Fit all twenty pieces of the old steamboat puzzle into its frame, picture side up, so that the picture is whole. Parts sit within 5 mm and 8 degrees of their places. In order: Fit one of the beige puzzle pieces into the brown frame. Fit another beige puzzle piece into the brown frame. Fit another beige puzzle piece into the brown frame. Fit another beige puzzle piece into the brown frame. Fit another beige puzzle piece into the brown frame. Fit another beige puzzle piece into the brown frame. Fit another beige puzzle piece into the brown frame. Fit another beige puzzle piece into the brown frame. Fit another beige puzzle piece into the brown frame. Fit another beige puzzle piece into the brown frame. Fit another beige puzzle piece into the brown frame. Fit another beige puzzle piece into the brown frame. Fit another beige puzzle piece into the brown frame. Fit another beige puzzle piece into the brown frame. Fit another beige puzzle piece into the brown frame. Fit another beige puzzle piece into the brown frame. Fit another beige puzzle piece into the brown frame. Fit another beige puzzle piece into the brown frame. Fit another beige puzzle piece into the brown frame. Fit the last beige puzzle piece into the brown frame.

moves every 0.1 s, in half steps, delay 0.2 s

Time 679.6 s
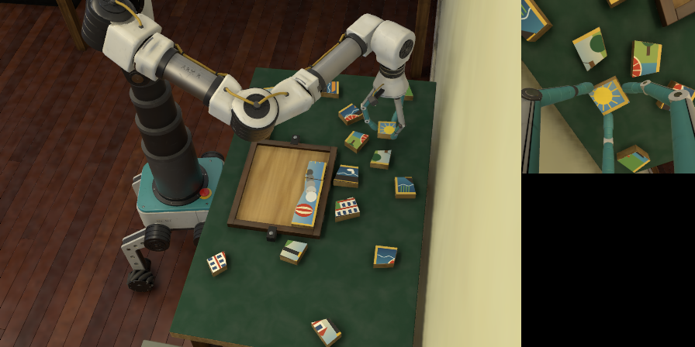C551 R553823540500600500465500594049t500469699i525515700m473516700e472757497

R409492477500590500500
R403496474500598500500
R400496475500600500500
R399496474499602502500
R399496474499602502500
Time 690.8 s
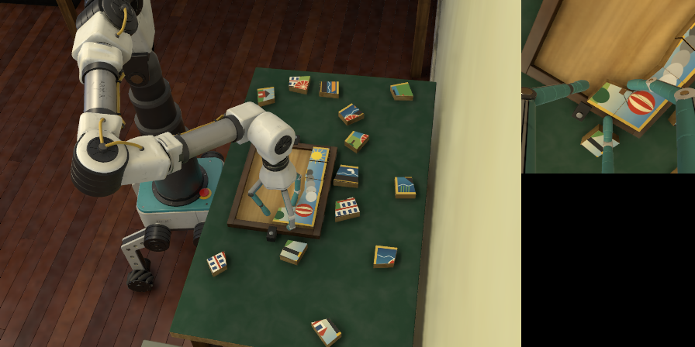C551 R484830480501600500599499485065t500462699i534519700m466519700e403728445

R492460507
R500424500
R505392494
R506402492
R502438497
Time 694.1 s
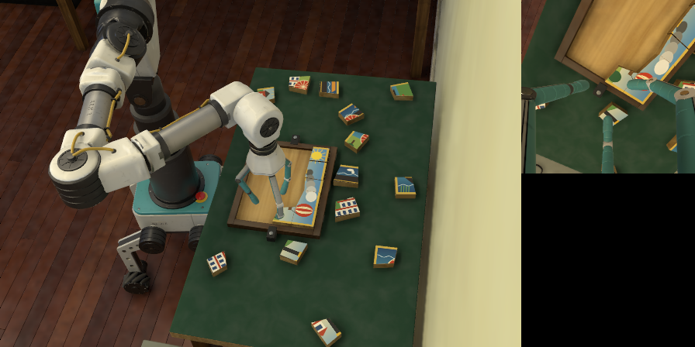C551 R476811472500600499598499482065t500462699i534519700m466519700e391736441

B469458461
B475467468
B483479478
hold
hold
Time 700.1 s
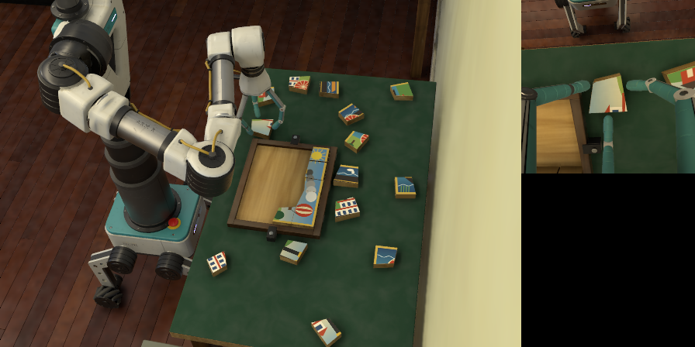C551 R469832557500600500572500570060t500464699i531518699m468519699e448766468

Rt500499500i497498500m498501500
Rt500501500i498499500m503498500
Rt500505499i494496499m509494498
hold
Rt500505499i493496499m507496499
R498494503t500505499
R498484503
R499468502m507496498
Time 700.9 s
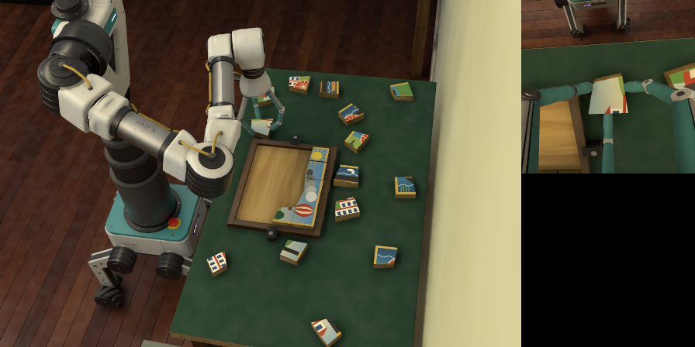C551 R469833557500600500572500570051t500468699i528516699m473516699e448767468

R500452500501498498500
R503446490501492498500
R506450477500480500500
R513460451500462500500
R522472423500442500500
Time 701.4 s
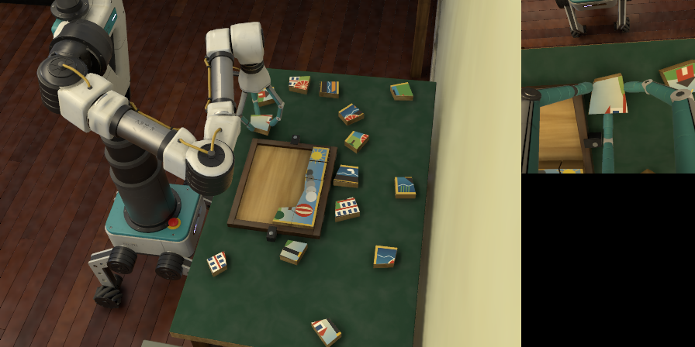C551 R469827556500600500571500570051t500468699i528516699m473516699e448764467

R531482392498420499500
R534492369497404500500
R540496356497392500500
R542496350497388500500
R543496348498386499500
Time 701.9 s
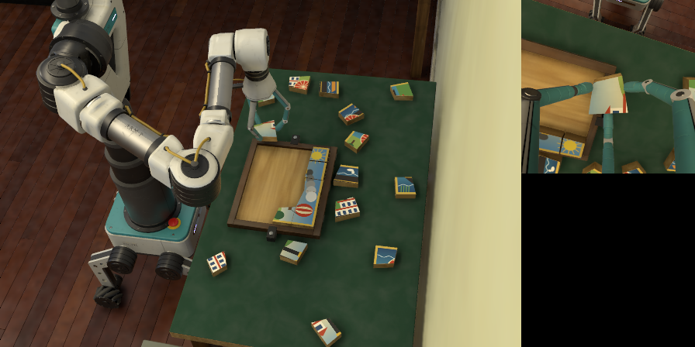C551 R474822540500600500538500593051t500468699i528516699m473516699e441759455

R542496347498384499500e417474422
R540500356498390499500e424476435
R536504368497400500500
R530510394497418500500
R521516422497438500500
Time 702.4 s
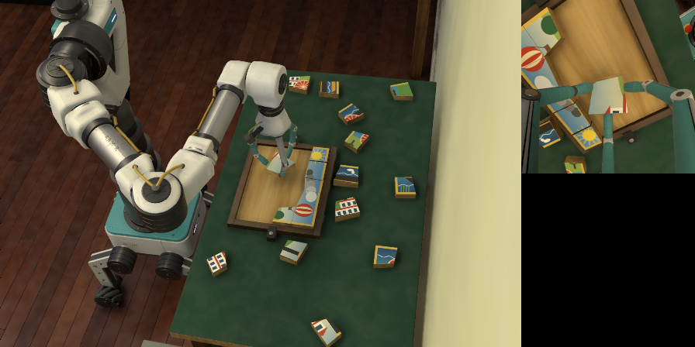C551 R483822510500600500462500593051t500468699i528516699m473516699e425754438

R513516451498460499500i494495498m507497499
hold
hold
hold
hold
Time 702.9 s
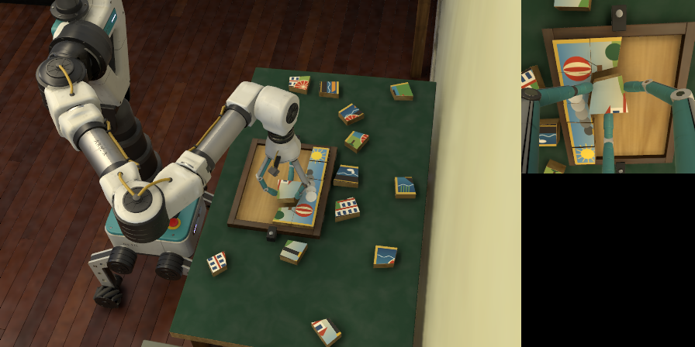C551 R487825494500600500428500570051t500468699i528516699m473516699e418753433

hold
R496508502498502496500
R493518499497502490500i492496498
R491524498496502482500
R491522495496502476500
R495514496495500478500
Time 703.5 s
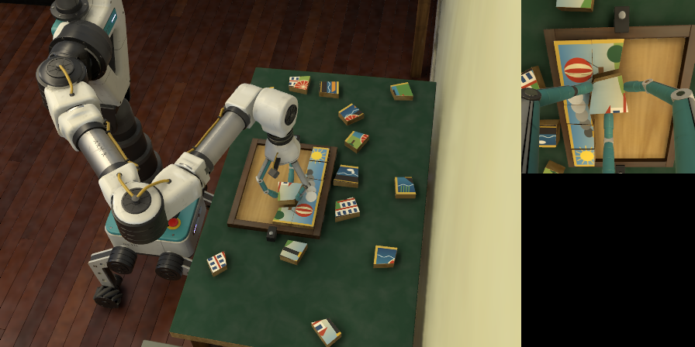C551 R487826494502600499428502569051t500468699i528516699m473516699e417754433

R501508496497500485500t500504500i495497499m505497499
Rt500501500i498499500m502499500
Rt500499500i501500500m499500500
Ri501500500m499501500
Rt500498500i501500500m498501500
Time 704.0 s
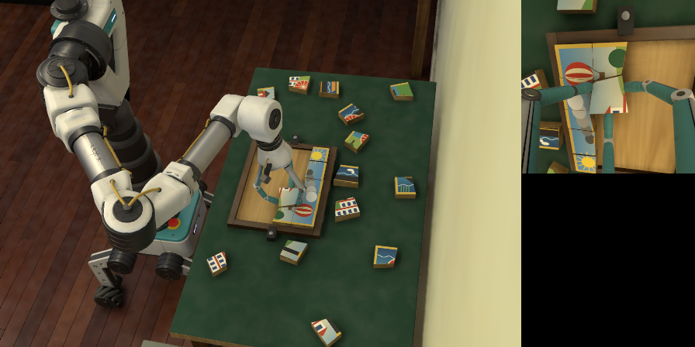C551 R488829492514599497429513569051t500468699i528516699m473516700e412756430

Rt500497500i502501500m498501500
Rt500497500i502501500m498501500
Rm497501500
Rt500499500
Rt500499500
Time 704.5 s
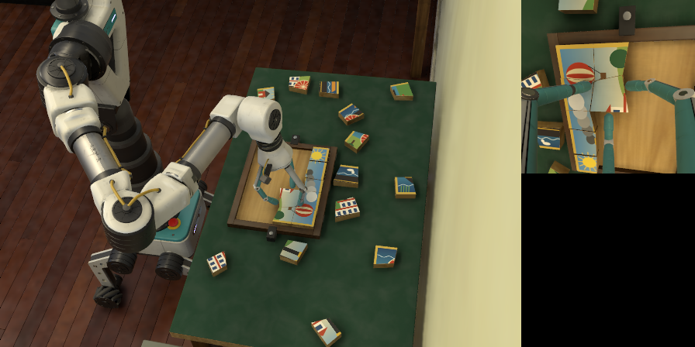C551 R488829492515599497429513569058t500465699i531518699m470518700e412756430

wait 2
R499482502
R500468497500502500500
R502456484500508500500
R506456467502516501500t500502500i499499500m501499500
R512464436503530502500t500504499i495497499m506496498
R519472408508542503500t500501500i499499500m501499500
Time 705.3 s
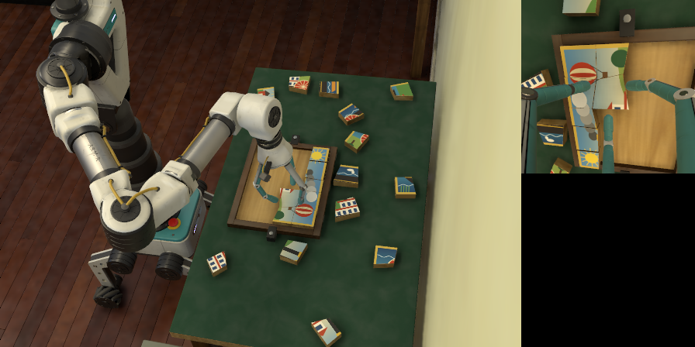C551 R488826491515599497430513570060t500463699i532518699m468519700e412755430

R524482379508554503500e460480479
R528488361509562505500
R531492351509566505500
R532494350509568505500
R531494348506570505500
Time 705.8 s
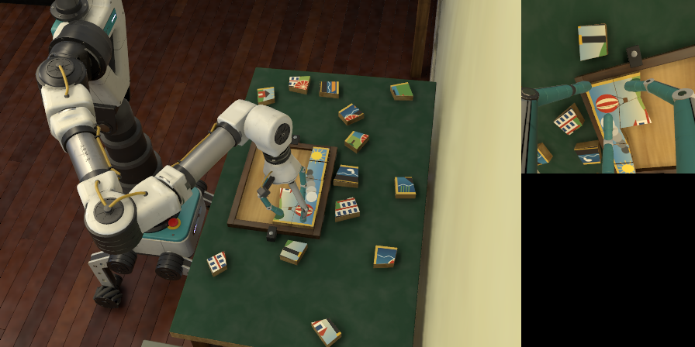C551 R492821473511599497452508588057t500465699i530517699m470518700e406751426

R531496348505570507500
R531496348503570505500
R532496347503570505500e521494509
R531498348503570505500e530494514
R531498351503568505500e545494520
